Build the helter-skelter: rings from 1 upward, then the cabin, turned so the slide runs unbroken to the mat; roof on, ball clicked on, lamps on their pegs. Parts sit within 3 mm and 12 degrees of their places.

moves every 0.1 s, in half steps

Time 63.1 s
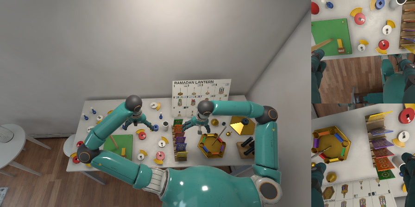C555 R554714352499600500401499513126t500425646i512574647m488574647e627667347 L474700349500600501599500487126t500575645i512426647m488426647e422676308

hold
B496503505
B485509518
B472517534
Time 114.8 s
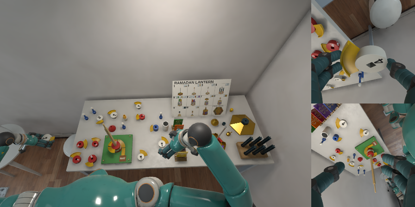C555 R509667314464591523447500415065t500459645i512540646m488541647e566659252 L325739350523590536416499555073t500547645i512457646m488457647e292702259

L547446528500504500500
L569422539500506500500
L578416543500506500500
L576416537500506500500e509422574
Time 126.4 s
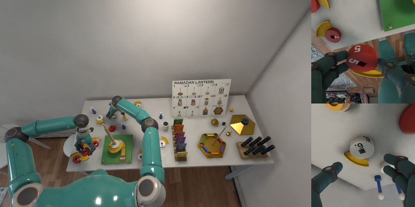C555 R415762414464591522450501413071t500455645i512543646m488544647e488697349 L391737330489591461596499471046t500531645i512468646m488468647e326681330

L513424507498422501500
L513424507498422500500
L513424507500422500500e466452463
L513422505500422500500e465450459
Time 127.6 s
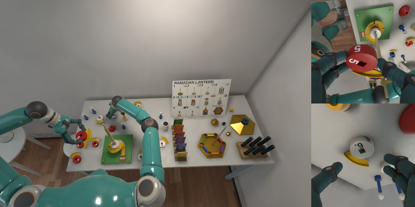C555 R415762414464591522450501413071t500455645i512543646m488544647e488697349 L402688335541591497510499599046t500531645i512468646m488468647e311652307

L535428510499422498500
L557436522499428498500e545442517
L584458535498444500500
L601478543500462500500
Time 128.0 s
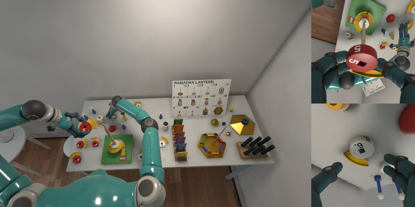C555 R415762414464591522450501413071t500455645i512543646m488544647e488697349 L413675339539591517461499592046t500531645i512468646m488468647e321640310

L591496540500480500500
L567504530
L536506515
hold
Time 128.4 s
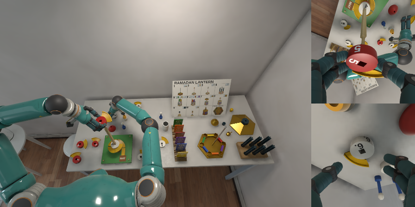C555 R415762414464591522450501413071t500455645i512543646m488544647e488697349 L429675346537591520453499588046t500531645i512468646m488468647e335637320

hold
hold
R500520502t500505501i500496501m500496500 L498512501500498500500
R499538504i500495500m500495500 L497526503500496502500
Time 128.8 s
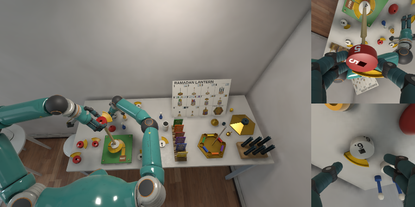C555 R415763414464591522450501413070t500456645i512543646m488543647e487698349 L428676346537591521452499588046t500531645i512468646m488468647e334637319

R499544504t500505500i500495500 L497536503
R499536504t500505500i500495500m500495500 L500542500
R500530502t500505500i500495500m500495500 L500548500
R498522500t500505500i500495500m500495500 L500552498
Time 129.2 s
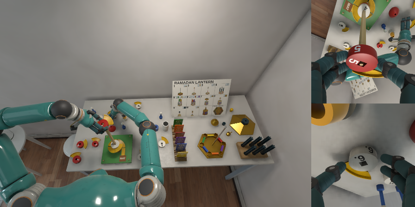C555 R415771415464591521450501413058t500462646i512537647m488537647e484703348 L428685346536591521451499587046t500531645i512468646m488468647e334640321

R500514500t500505500i500495500m500495500 L500554500e497512505
Rt500505500i500495500m500495500 L500554500
Rt500505500i500495500m500495500 L500558500
Rt500501500i500499500m500495500 L498570500
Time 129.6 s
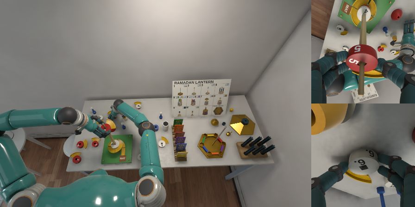C555 R415773415464591522450501413049t500467646i512533647m488533647e483704347 L429697346536591521452499588046t500531645i512467646m488468647e333643323

Rt500504499i500497499m500497499 L498582501
Rt500513497i500491498m500491498 L498592501
Rt500521494i500485497m500485497 L498598500
R500500500t500523493i500483496m500483496 L498600500e505542522
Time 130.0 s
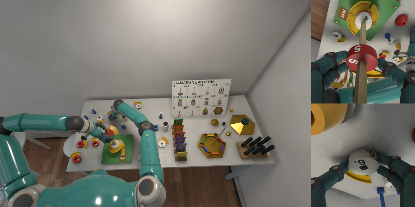C555 R415773415464591522450501413046t500468645i512532646m488532647e483704347 L429715345537591520452500588046t500531645i512467646m488468647e333652327

Ri500482496m500482496 L498600500
Rt500522493 L498598500
L498596501
L498590501e510554519
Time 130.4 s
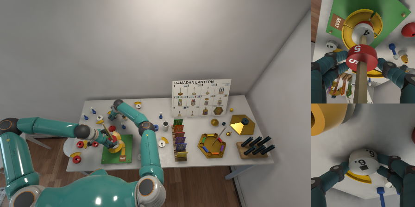C555 R415773415464591522450501413045t500469645i512531646m488531647e484704347 L429736345537591520452500588046t500531645i512467646m488468647e334663332

L498572500e509542514
R500500500 L498550500e506532510
L498528501e503518505
hold
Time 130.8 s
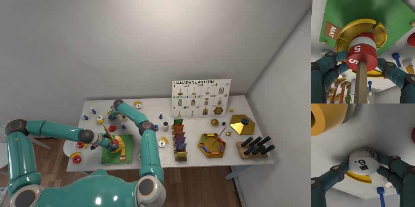C555 R415773415464591522450501413045t500469645i512531646m488531647e484704348 L429747345538591519453501588046t500531645i512467646m488468647e336670334

hold
hold
R500464500 L498502501t500489497i500505499m500513497
R500426500 Lt500499500i500501500m500501500
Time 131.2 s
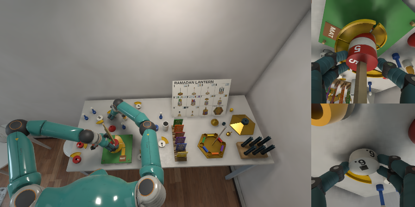C555 R415768415464591522450501413045t500469645i512531646m488531647e485703348 L429748345538591520452501588047t500531645i512467646m488468647e336670335

R500394498500498502500e526438512 Lt500502500i500498500m500499500
R500382492e528432511 Lt500503500i500497500m500498500
R506372477500496500500e541428508 L500498502t500503500i500496500m500497500
R510378457500494500500e550432504 L498492500t500509500i500492500m500493500
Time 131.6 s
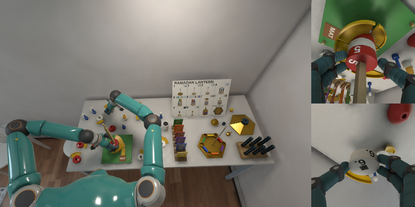C555 R415743411463590521452501412045t500469645i512531646m488531647e492689350 L429748345537591520452501588053t500535645i512464646m488464647e336670334

R513372446500494500500 L489464493t500510500i500492500m500490499
R515376436498492500500 L473440483500502500500m500492499
R516380432498490500500 L443436472500510500500m500496499
R516382432498490500500 L416450465498522500500
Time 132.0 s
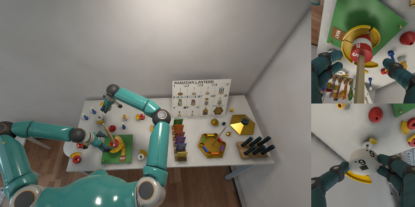C555 R419716398461590519457501410045t500469645i512531646m488531647e503675349 L420736341538591518457500590070t500544645i512457646m488456646e328663328

R514392440500492500500e532440487 L408480472498538500500m500501500e409482417
R513402446500492500500e526446486 L414508482500552500500i500500501e424500424
R513408447498492500500e518450486 L418520489500558500500e440512432
R513402446498492500500 L417522493500560500500e448524440
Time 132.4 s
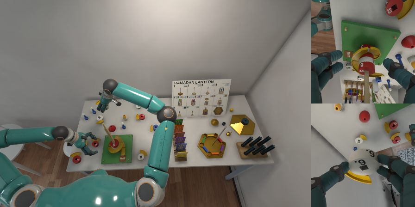C555 R421694386460590517462501407045t500469645i512531646m488531647e509663346 L401737337542591503492500600070t500544645i512457647m488457646e310662311

R514406442498494500500 L416524490500562500500e451538445
R517412428498494500500 L412524489500566500500e462540454
R521414412500492500500 L406524490500570500500
R525438395 L402528489500574500500
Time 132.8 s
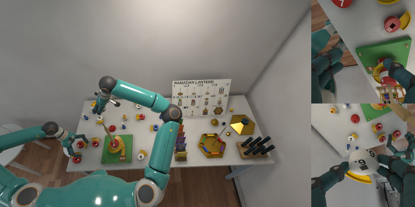C555 R425676368459590515467501406045t500469645i512531646m488531647e514653341 L381743335539591483540500592070t500544645i512457647m488457646e302669301

R528466383498496500500 L402530487500576500500
R525488395e539482476 L409546486502572500500
R519502418e529486480 L422568483502566500500
R511506453 L450576484500544500500
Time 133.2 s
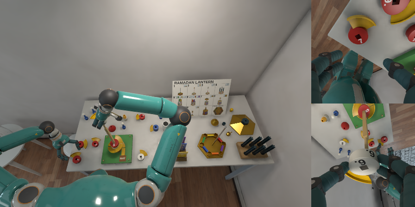C555 R430673348460590515468501405045t500469645i512531646m488531647e522648336 L363754331527590467579499561070t500544645i512457647m488457646e300673298

L480570489500522500500
L497546495
L500518498
hold
